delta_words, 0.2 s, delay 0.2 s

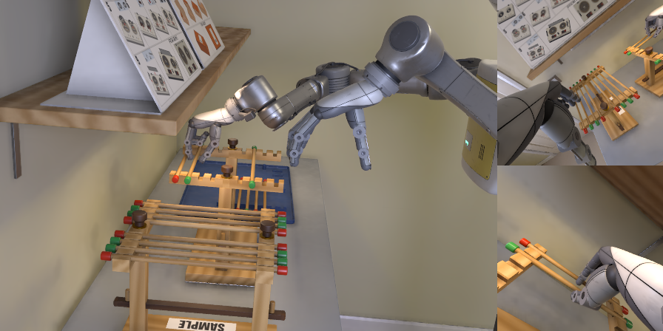R -107 465 1474, -21 98 1, -98 -21 4, 5, tips 16 35 134, 17 66 136, 7 47 74, -11 43 70. L 161 295 964, 0 100 0, 100 0 -7, 104, tips 9 10 133, 25 -112 135, 6 -113 135, -11 -113 131. Base. Camera 755, 2 31 95, 100 -6 0

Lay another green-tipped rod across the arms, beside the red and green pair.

R right 3 up 30 away 42 tipaway 1 ccw 1 open 1t500500500i500500500m500500503r500500501 L right 0 tipaway 0 B500500500
